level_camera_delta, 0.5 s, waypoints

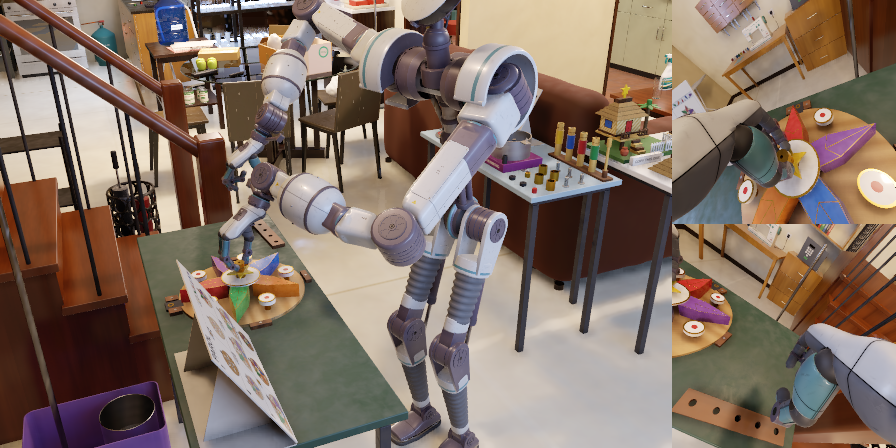R -333 855 2063, 0 100 -1, -93 0 -36, 23, tips 24 28 133, 25 89 135, 8 55 93. L -308 915 1680, 1 100 0, 75 0 66, 20, tips 22 -38 153, 30 -79 155, 6 -79 155. Camera 1819, -1 43 90, 100 3 0

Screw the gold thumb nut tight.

R500500500500500500499t500500500i500500500m500500499 L504500499501607500484t501487496i500509498m500506498
